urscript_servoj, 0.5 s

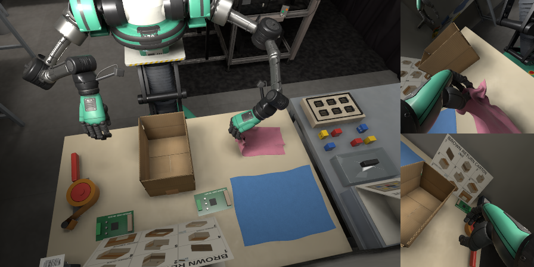R joints 49 48 -35 127 44 -99 50, 465 -179 1055, 0 -1 -100, 100 -1 0, 34, tips 15 22 124, 21 71 125, 4 71 125, -12 71 122, -27 74 109. L joints 56 63 -55 84 110 -79 -78, 472 302 922, 0 0 -100, -1 100 0, 0, tips 17 -48 121, 29 -56 125, 4 -55 125, -13 -51 122, -28 -53 109. Torso joints 297. Base. Camera 921 64 1711, -50 9 -86, 17 99 0
servoj([0.8625, 0.8443, -0.6103, 2.2149, 0.7616, -1.7293, 0.8644]) # right
rq_move(166) # right
set_thumb([0.015, 0.022, 0.124]) # right
set_index([0.021, 0.071, 0.125]) # right
set_middle([0.004, 0.071, 0.125]) # right
set_ring([-0.012, 0.071, 0.122]) # right
set_little([-0.027, 0.074, 0.109]) # right
servoj([0.9825, 1.0954, -0.9676, 1.4612, 1.9159, -1.3723, -1.3594]) # left
rq_move(255) # left
set_thumb([0.017, -0.048, 0.121]) # left
set_index([0.029, -0.056, 0.125]) # left
set_middle([0.004, -0.055, 0.125]) # left
set_ring([-0.013, -0.051, 0.122]) # left
set_little([-0.028, -0.053, 0.109]) # left
set_torso([0.297])
set_base([0.000, 0.000, 0.0000])

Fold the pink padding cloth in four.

servoj([0.9955, 1.1006, -0.9582, 1.4637, 1.9207, -1.3941, -1.3489]) # left
set_thumb([0.020, -0.076, 0.103]) # left
set_index([0.020, -0.038, 0.116]) # left
set_middle([0.005, -0.045, 0.120]) # left
set_ring([-0.013, -0.052, 0.122]) # left
